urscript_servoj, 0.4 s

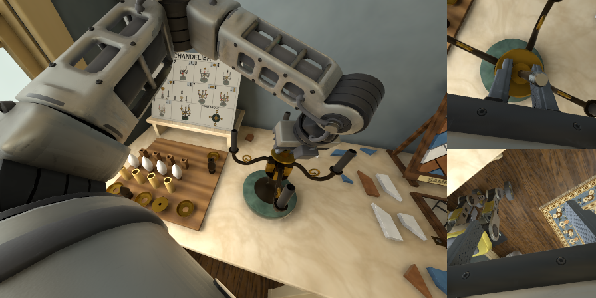R joints 24 115 14 110 129 -115 26, 250 -390 441, 0 0 -100, 0 -100 0, 110. L joints 116 19 -111 112 -97 87 126, 437 87 236, 42 29 -86, 57 -82 0, 25. Torso joints 474. Base. Head 36 44. Camera 106 49 511, 58 43 -69, 59 -80 0
servoj([0.4174, 2.0121, 0.2428, 1.9149, 2.2480, -2.0095, 0.4618]) # right
rq_move(0) # right
servoj([2.0189, 0.3238, -1.9328, 1.9616, -1.6884, 1.5270, 2.1976]) # left
rq_move(198) # left
set_torso([0.474])
set_base([0.000, 0.000, 0.0000])
set_head([0.6365, 0.7618])

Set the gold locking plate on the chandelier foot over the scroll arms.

servoj([0.4163, 2.0123, 0.2430, 1.9142, 2.2478, -2.0092, 0.4611]) # right
servoj([1.9787, 0.3119, -1.9607, 1.9656, -1.7346, 1.5049, 2.2302]) # left
rq_move(254) # left
